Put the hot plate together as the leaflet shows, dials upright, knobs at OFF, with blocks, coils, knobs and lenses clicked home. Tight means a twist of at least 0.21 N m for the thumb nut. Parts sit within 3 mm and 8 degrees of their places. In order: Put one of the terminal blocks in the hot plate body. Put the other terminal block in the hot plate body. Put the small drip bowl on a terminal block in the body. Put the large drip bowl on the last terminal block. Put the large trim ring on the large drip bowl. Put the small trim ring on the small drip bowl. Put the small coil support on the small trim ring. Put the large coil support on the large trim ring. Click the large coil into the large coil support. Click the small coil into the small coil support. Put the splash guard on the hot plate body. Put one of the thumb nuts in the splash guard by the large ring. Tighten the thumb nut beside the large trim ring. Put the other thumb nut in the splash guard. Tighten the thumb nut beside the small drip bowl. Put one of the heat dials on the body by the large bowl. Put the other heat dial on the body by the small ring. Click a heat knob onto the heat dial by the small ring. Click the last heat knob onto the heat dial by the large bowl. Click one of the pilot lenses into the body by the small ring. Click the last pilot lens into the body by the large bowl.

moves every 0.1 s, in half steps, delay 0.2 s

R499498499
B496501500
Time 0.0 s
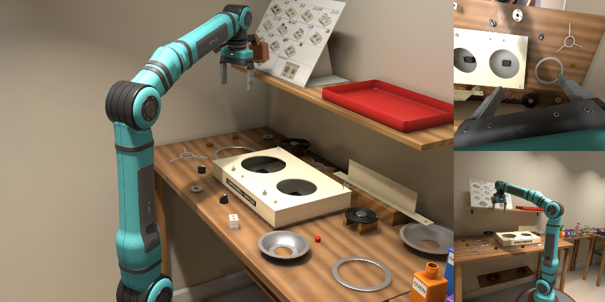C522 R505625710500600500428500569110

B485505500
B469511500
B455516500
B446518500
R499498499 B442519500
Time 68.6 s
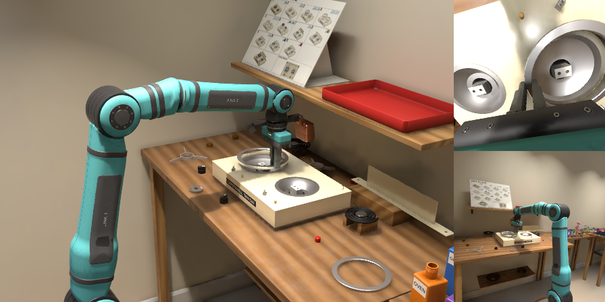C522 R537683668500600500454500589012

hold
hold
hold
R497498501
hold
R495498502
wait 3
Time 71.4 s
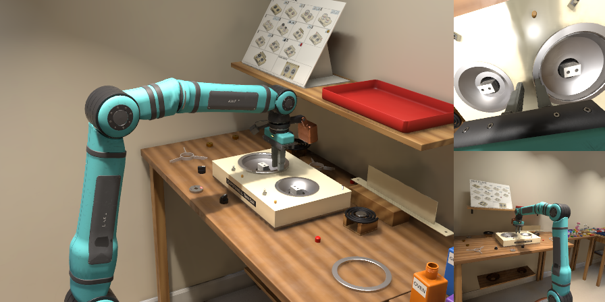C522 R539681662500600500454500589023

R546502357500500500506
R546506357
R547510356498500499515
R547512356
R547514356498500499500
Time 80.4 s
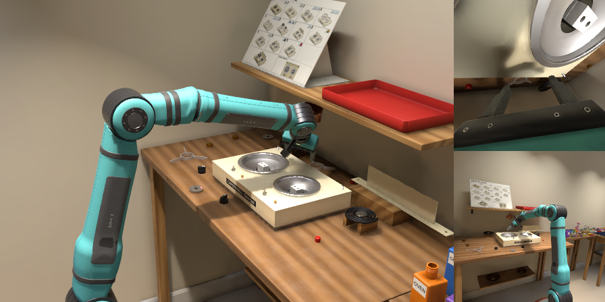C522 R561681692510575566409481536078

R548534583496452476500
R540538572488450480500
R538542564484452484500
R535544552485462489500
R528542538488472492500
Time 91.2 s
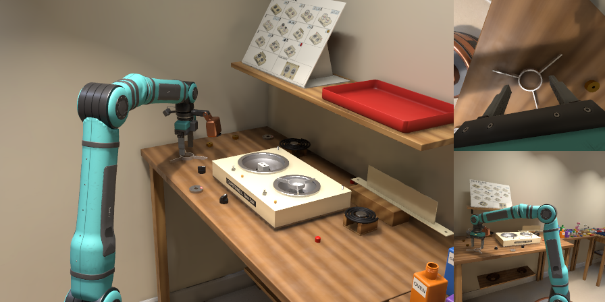C522 R457697742500600500529500596078

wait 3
R500512500
R501526502
R501538502
R500538500
hold
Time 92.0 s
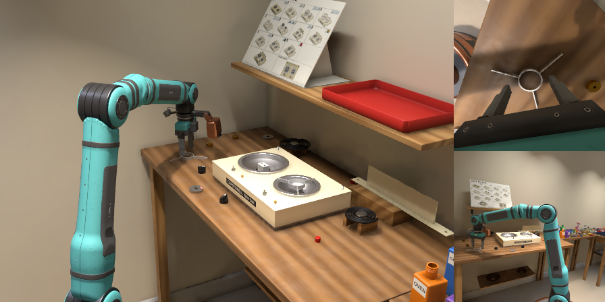C522 R457700742500600500529500596078

R501512498
hold
R501500498500500500460
R499498498500500500460
R499498496500500500460
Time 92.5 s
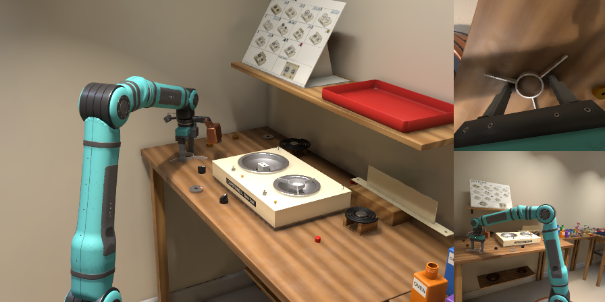C522 R457704742500600500529500596078

R499498498500500500460
R499498498500500500490
R499498498500500500490
R499498498500500500490
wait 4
R506476492500498500500
R516456485500496500500
R539436465500488500500
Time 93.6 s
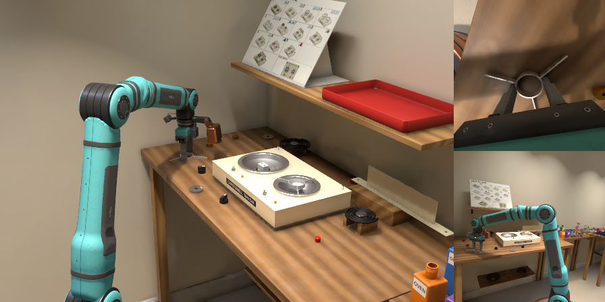C522 R457704742500600500529500596053

R565430445500480500500
R587432427500472500500
R602438416500468500500
R610444411500466500500
R612448408500464500500
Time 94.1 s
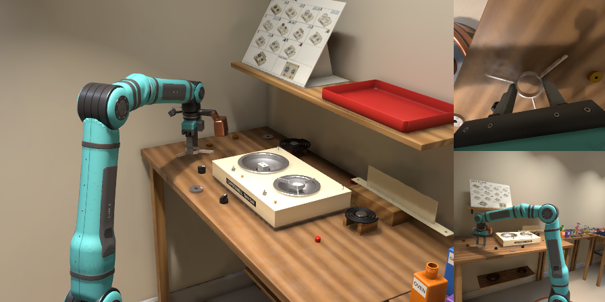C522 R465695736500600500521500598053

R613452405500464500500
R615456405500464498500
R615460405500464498500
R616462404500464498500
R617468404500464498500
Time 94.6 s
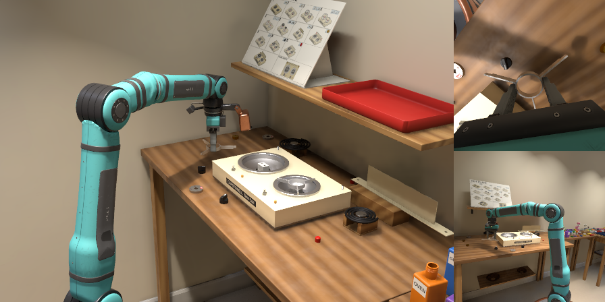C522 R488685717499600500496500600053

R616472403500464500500
R618476402500462500500
R617482404498462500500
R611490408499464498500
R601500415499468497500
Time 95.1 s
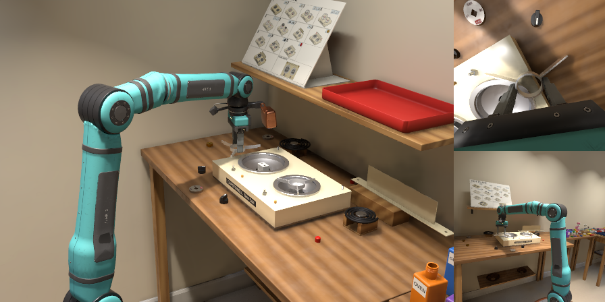C522 R508680701500600500474500597053

R577512433501476498500
R552520455501484498500
R527520475
hold
R504504496500498500500
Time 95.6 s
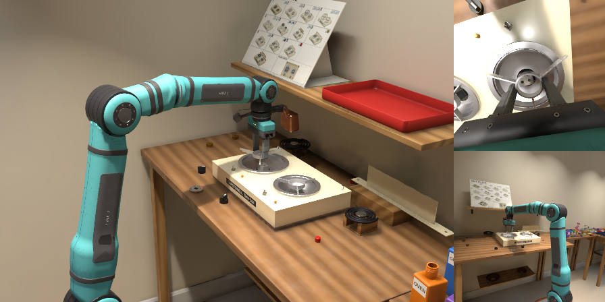C522 R526680687500600500456500590053

hold
hold
hold
hold
hold
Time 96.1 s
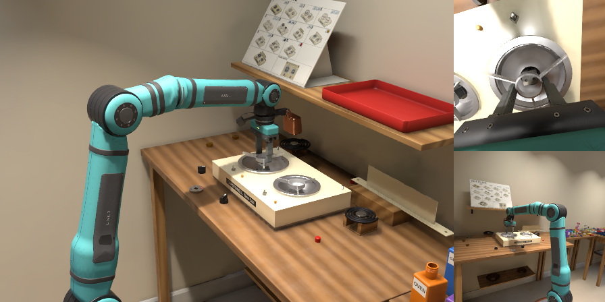C522 R528682685500600500454500589053

R496496500
R495496502
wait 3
R498498499
hold
hold
R500506500
R500514500
R500518500
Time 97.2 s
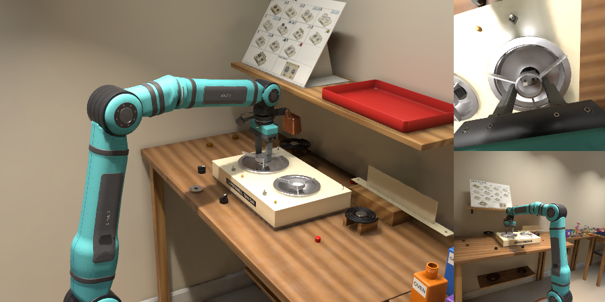C522 R527682686500600500454500589053

R500518500
hold
R498506499500500500510
hold
hold
